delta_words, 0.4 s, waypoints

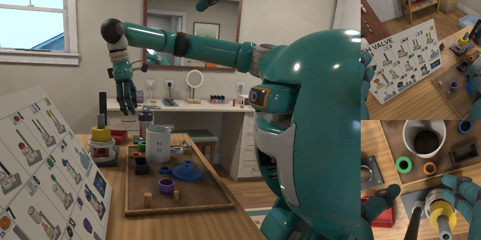R -149 155 801, 22 97 7, -5 9 -99, 56, tips 0 -37 145, 12 36 146, -12 36 146. L 4 -93 364, -77 56 32, 41 4 91, 126, tips 0 75 145, 12 -74 147, -12 -74 147. Base. Camera 333, 1 23 97, 100 -5 0

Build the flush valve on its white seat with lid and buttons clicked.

R right 14 down 112 near 13 tipnear 5 ccw 21 tipright 4t500500500m500500500 L right 0 B500500500
